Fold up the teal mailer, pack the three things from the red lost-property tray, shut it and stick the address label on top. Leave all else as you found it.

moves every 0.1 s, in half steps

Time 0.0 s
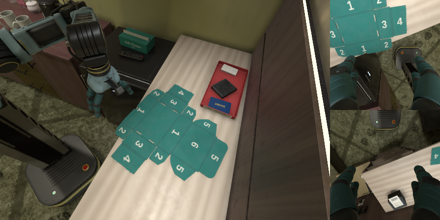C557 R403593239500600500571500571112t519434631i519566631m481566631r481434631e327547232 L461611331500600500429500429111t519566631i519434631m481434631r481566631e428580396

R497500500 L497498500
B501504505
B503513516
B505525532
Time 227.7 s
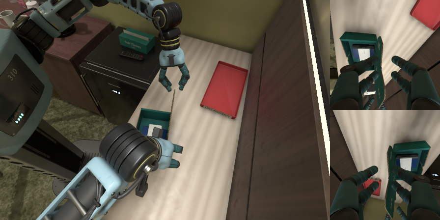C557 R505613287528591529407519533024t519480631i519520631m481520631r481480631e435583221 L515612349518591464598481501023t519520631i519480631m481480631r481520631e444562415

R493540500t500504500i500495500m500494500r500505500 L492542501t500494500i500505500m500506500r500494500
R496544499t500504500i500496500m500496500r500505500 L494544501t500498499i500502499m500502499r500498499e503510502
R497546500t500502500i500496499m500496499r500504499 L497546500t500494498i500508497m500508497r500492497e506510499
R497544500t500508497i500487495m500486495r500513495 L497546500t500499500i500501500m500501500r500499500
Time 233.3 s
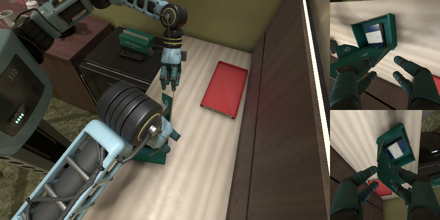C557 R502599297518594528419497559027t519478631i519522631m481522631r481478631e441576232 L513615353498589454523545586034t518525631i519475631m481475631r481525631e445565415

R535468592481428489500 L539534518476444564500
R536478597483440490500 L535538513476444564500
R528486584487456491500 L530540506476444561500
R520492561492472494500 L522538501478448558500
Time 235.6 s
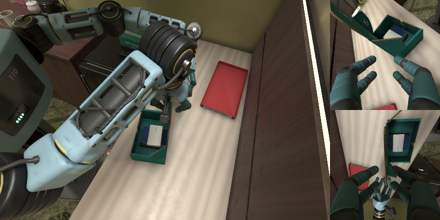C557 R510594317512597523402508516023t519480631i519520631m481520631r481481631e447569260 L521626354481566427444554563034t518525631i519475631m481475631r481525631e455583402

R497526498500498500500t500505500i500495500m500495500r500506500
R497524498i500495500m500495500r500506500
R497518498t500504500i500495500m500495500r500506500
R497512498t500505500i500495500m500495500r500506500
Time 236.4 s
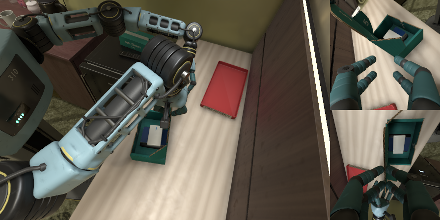C557 R510600317512597523402509515000t519492631i519508631m481508631r481494632e448572257 L521626354481566427444554563034t518525631i519475631m481475631r481525631e455583402

R455500505498500479500t500504498i500493497m500493497r500508496
R438504505498500479500t500513492i500478487m500479487r500522486
R432508506499500484500t500521486i500467475m500468476r500534475
R437516506501500496500t500522486i500467475m500467475r500535474
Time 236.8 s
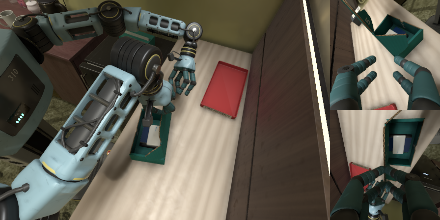C557 R502600318524595522403520516000t519496629i519504629m481506630r481496631e447573247 L521626354481566427444554563034t518525631i519475631m481475631r481525631e455583402

R447528506501500506500t500516491i500473481m500471480r500531479e496510478
R463540503501500516500t500517490i500472480m500470479r500531477
R483554500502500521500i500471478m500469477r500532476
R500568497502500521500t500515492i500471480m500471480r500530478
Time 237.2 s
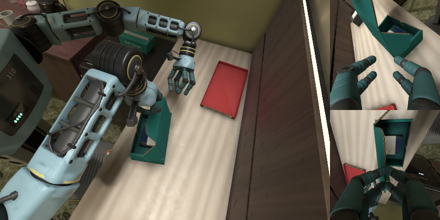C557 R494604319519596522403516516000t518497627i519506630m481505630r481496631e446575245 L520625355481566427444554563034t518525631i519475631m481475631r481525631e455583402

R510576497503498517500t501511495i500475485m500476485r500526484
R512574497t500507497i500482490m500481489r500520488
R507566497t500506498i500482490m500482490r500519489
R508556496t500507497i500480489m500481489r500521488
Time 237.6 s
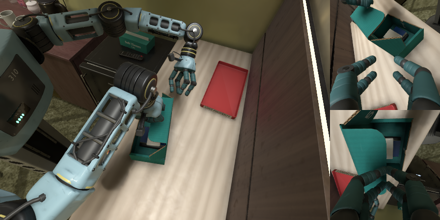C557 R496616319512597523402508515000t518498627i519506631m481506630r481496631e447581245 L522626354481566427444553563034t518525631i519475631m481475631r481525631e455583402

R511548498t500508496i500479488m500479488r500522487
R512532497t500509495i500477486m500478487r500523486
R506514499t501510495i500476485m500477486r500524485
R493482500t501511495i500475484m500476485r500525484
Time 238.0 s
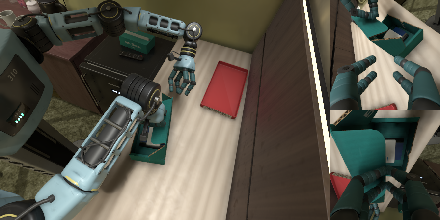C557 R497623319511597523401508515000t518497628i519507631m481506630r481496631e447584245 L521626354481566427444554563034t518525631i519475631m481475631r481525631e455583402

R482454502t500511494i500474483m500475484r500526483
R483432500t500512493i500473482m500474483r500527482e498466503
R488422499t500510495i500476485m500477486r500524485e499460512
R493428500t500503498i500485491m500487492r500515491e500464514
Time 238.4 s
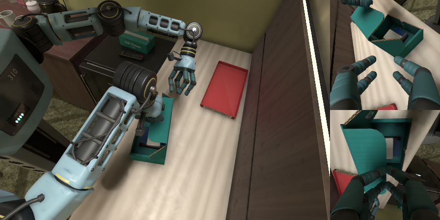C557 R495615319512597523402508515000t518498628i519507631m481506630r481496631e447579245 L521626354481566427444554563034t518525631i519475631m481475631r481525631e455583402

R493442500t501500500i500490495m500491495r500510495e497472510
R493464500t500502500i500489494m500490495r500511494
Rt500504499i500488494m500488494r500513494
R497494498t500505498i500486493m500486493r500514493
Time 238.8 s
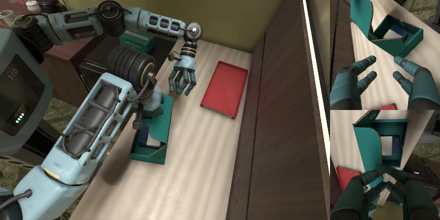C557 R495606319512597523401508515000t518495629i519507631m481507630r481496631e447576246 L521626354481566427444554563034t518525631i519475631m481475631r481525631e455583402

Rt500507497i500485492m500484492r500516492
Ri500483491m500483492r500517491
R500498497502504501500t500507497
R502492487505516511500t500500499i500492495m500492495r500508495
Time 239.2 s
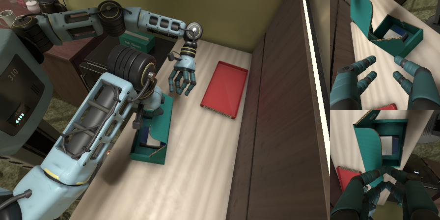C557 R495606319511597523402508517000t518496629i519507631m481507630r481496631e447576246 L521626354481566427444554563034t518525631i519475631m481475631r481525631e455583402

R507486476509532521500t500487502i500508499m500508499r500491499
R512484462514550532500t500479502i500519500m500519500r500479500
R516484453517562539500t500481502i500519501m500519501r500478501
R518488447519568543500r500484501
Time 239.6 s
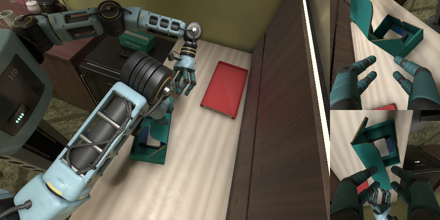C557 R497603313500596529412487545030t518476631i519522631m481523631r481478631e447576245 L521626354481566427444554563034t518525631i519475631m481475631r481525631e455583402

R518494447519568543500
R518500447519570543500m500502500r500498500
R518506447519570543500e493514475
R517514446519570546500
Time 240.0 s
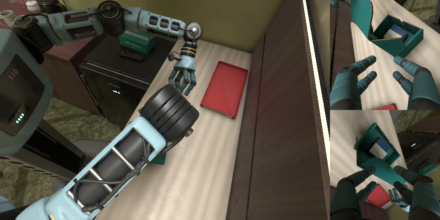C557 R501603304491590542445460573036t518474631i519526631m481526631r481474631e446579241 L521626354481566427444554563034t518525631i519475631m481475631r481525631e455583402

R517518446520570544500t500501500i500499500m500499500r500501500
R517524446520570544500
R516532447520568544500
R516538447519568546500
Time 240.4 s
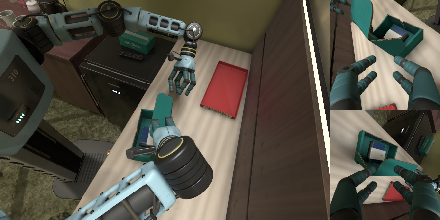C557 R504607296488582556485443581034t518475631i519525631m481525631r481475631e443584234 L521626354481566427444554563034t518525631i519475631m481475631r481525631e455583402

R516544447519568546500e479536458
R516552447517570544500e477534457
R516558447519570543500
R513562450517568542500
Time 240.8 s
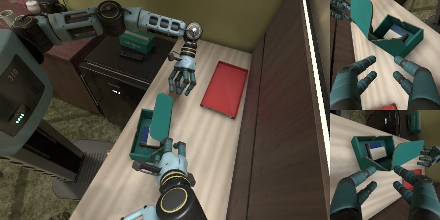C557 R507615287494573568535437570034t518475631i519525631m481525631r481475631e439591226 L521626354481566427444554563034t518525631i519475631m481475631r481525631e455583402

R514560453518562540500
R510552463514550532500
R505540472511538523500
R502524484505522513500
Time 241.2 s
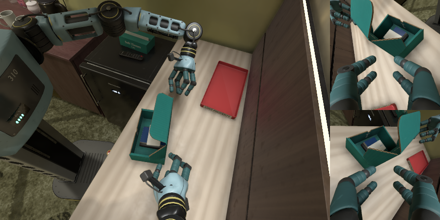C557 R510625280503565576567443547034t518475631i519525631m481525631r481475631e434597220 L521626354481566427444553563034t518525631i519475631m481475631r481525631e455583402

hold
R498502499
hold
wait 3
R498498503
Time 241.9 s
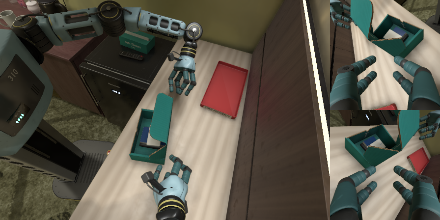C557 R510626279504565576571444544034t518475631i519525631m481525631r481475631e433598219 L521626354481566427444553563034t518525631i519475631m481475631r481525631e455583402

hold
R498498503
hold
hold
R500498514500502500500 L493500485
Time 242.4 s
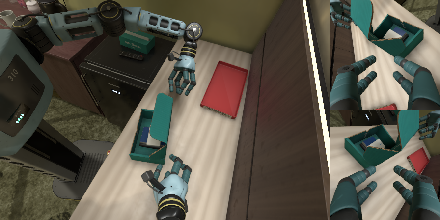C557 R510626280504565576570444544034t518475631i519525631m481525631r481475631e433598219 L521626354481566427444553563034t518525631i519475631m481475631r481525631e455583402

R502498528 L491500471500500497500
R502498538499502502500 L489500460498500496500
R501498543 L489500457
R499498543 L486498458
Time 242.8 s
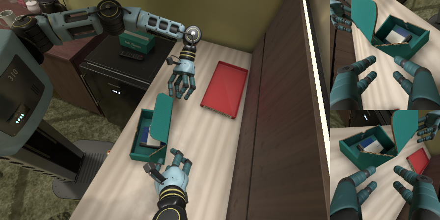C557 R511626285504565576571445543034t518475631i519525631m481525631r481475631e435598221 L520626348482566427445555563034t518525631i519475631m481475631r481525631e455582403

R496498544e511498515 L483498458
R495498538e512494514 L481498462
R492498531 L480498469
R495500521 L485498480
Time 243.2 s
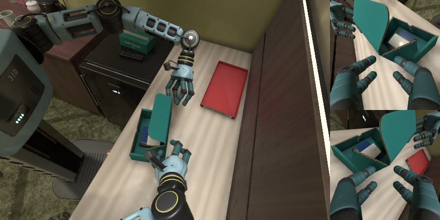C557 R511626292504566575571445543035t518474631i519525631m481525631r481475631e437597223 L518626342482566427445555563034t518526631i519475631m481475631r481525631e454581404

R493500513501500498500 L490500490497500498500
R479504509504496488500 L477504498494504488500t501499500
R461510509506492475500 L460510504487508476500e474494560
R449518510506490457500 L447516506483510461500t501499500
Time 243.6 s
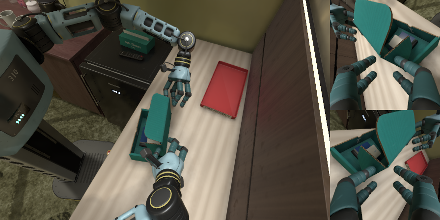C557 R508627294506564577567440544034t518475631i519525631m481525631r481475631e434598220 L515627341484564425450560562034t519525631i519475631m481475631r481525631e452580409

R443522511502490445500t501501501 L442522505482512450500t500499500
R444526509497490439500 L445524505483510441500
R446526510495492435500 L447524506485508438500
R449526510493494434500 L449524506488506435500t500501500
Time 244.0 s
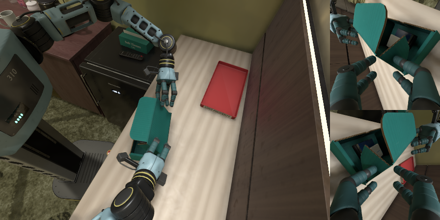C557 R499630295523559577540422548031t519477631i519525631m481525631r481475631e423602210 L506631342500559419477578558032t519523631i519475631m481475631r481525631e442581426

R450528511492494433500t500498501 L449526506489504436500t500502500
R450530511490494434500t499497501 L448526504489506436500
R450532511491492437500e445500471 L449530506490508439500t500502501
R450536511491490440500t499497501e452504478 L452534505490510441500
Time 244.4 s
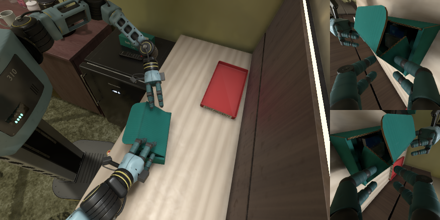C557 R492634296541552575511416552032t519476631i519525631m481525631r481475631e411604204 L499635343517552416507584553034t519525631i519475631m481475631r481525631e431587437

R454536509490486446500 L456536503494512447500t500501501
R464528509483486456500t500498500 L467528501505514452500
R475520507471486462500 L476518500517514456500t500499500
R484510506459488468500t501500500 L485510497530512458500t500498500
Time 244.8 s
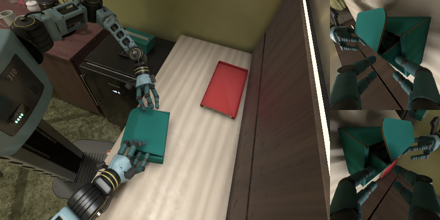C557 R485640298550544574478424561035t518473632i519525631m481525631r481475631e406604201 L492640344527545415540575552036t519527632i519475631m481475631r481525631e424592441

R489506505448492473500 L490506497541508460500
R495502504445496481500 L492500497546504466500
R497498500449500488500t500501499 L494498498545500475500e519436484
R498496499466502493500 L498496499530498485500
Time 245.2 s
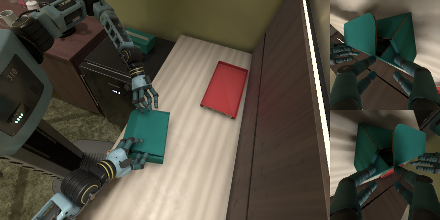C557 R484641298554558561466449579035t519474632i519525631m481525631r481475631e410604203 L491641343535558426556550566034t519525631i519475631m481475631r481525631e426583440

R501494498482502497500 L500494500517498493500
R501478498 L503478502507500497500
R505460496 L508458503i500501500
R511444491 L515444506
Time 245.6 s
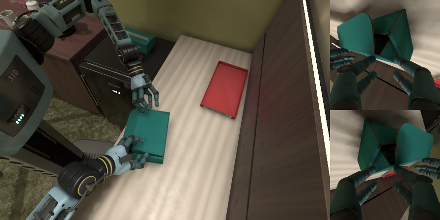C557 R485639298555562555466456583034t519475631i519525631m481525631r481475631e412604204 L491639343537562431557544570035t519525632i519474631m481475631r481525631e426580439

R517440483 L522440511
R519440477 L526440516
R518442468 L525442523
R513446460 L524446532
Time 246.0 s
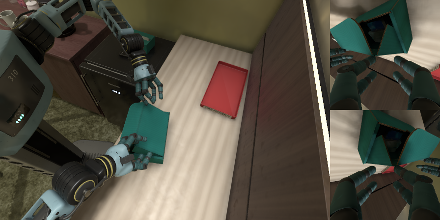C557 R488629295555562555466456583034t519475631i519525631m481525631r481475631e412600203 L495629346537563431557544570034t519525632i519475631m481475631r481525631e425579440

R511452454e478472487 L521452540
R505462455 L517462542
R502470460 L513472536
R500482473 L509482526
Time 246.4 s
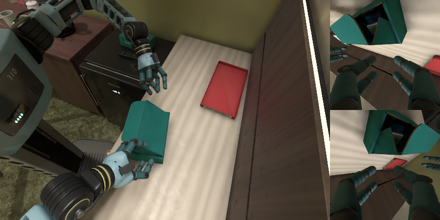C557 R490621287555562555466456583034t519475631i519525631m481525631r481475631e407595200 L499621353537562431557544570034t519525632i519475631m481475631r481525631e422579442

hold
R499498494
hold
hold
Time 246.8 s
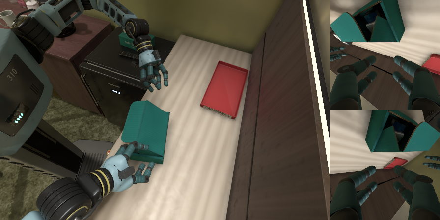C557 R490620285555562555466456583034t519475631i519525631m481525631r481475631e406595200 L500620355537562431557544570034t519525632i519475631m481475631r481525631e421579442

hold
hold
L500500500
L502500501
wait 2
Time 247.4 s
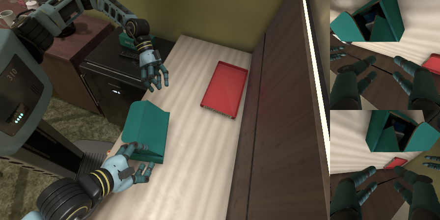C557 R490620285555562555466456583034t519475631i519525631m481525631r481475631e406595200 L501620355537562431557544570034t519525632i519475631m481475631r481525631e422579442

hold
R493498517486488500500t500495500i500505500m500504500r500495500 L511512481509512501500t500496500i500504500m500504500r500496500
R490498535471474499500 L528526461518526503500t500494498i500508498m500507498r500491497
R489500553455460497500m500504500r500496500 L547544438524538505500t500496500i500504500m500504500r500496500
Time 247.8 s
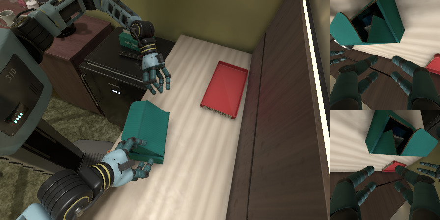C557 R489620288551568554459465584041t519471631i519528631m481528631r481471631e410595201 L503623351530567432563540567025t519521631i519479630m481479630r481520630e427578439

R487502562445452498500 L561558425525542506500t500493498i500510497m500509498r500490497
R483500572441446497500 L564566418524542505500t500501501i500499501m500500501r500501501
R479498574438444497500 L563570415524540505500
R478498575436444496500e599460588 L559574414522538503500
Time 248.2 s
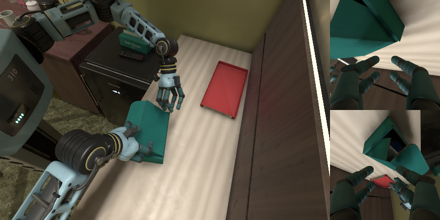C557 R486621300536584540432494573043t519470631i519530631m481529631r481471631e426593212 L515635337510578438577534554023t519520631i519480631m481481631r481519631e446579420

R478498575436446496500e593456601 L557574413522534503500t500501500
R479500574438446497500e583450611 L550574416520532502500
R479500574439446496500 L543570420519528501500
R479502571441446497500 L529558435514524500500
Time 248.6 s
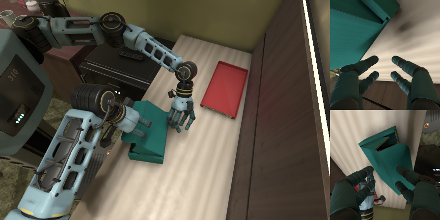C557 R483621313529594517412519544043t519470631i519530631m481529631r481471631e441584230 L524648323496584447586531541025t519521631i519479631m481480631r481520631e458588392

R478500568444450497500 L518540451511516498500
R481500558453460496500 L507522473507508497500
R486500544465470497500
R491500526481482499500
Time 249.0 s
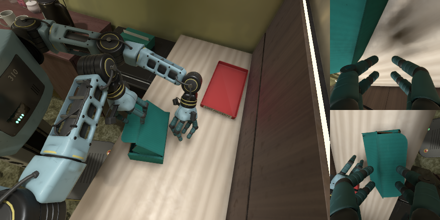C557 R481622321528596498406528518043t519470631i519530631m481529631r481471631e448578248 L526652318493586450588529537025t519521631i519479631m481480631r481520631e458594373

hold
hold
hold
hold
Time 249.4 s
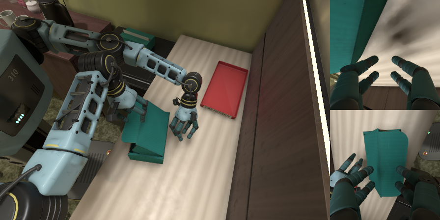C557 R480622322528596496405528514043t519470631i519530631m481529631r481471631e448577250 L526652318493586450588529538025t519521631i519479631m481480631r481520631e458594373

hold
hold
R497518500 L486498502
R496536499 L475498504
R498544499 L467498506
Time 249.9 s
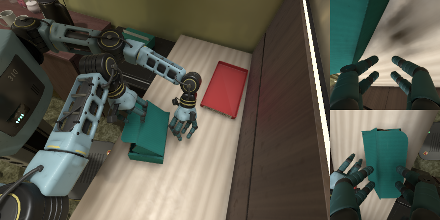C557 R480624322528596496405528514043t519470631i519530631m481529631r481471631e448579250 L525652318494587450588528538025t519521631i519479631m481480631r481520631e458592377

R504538498 L467498506
R511532498 L476498503500502500500
R517528497
R521526495
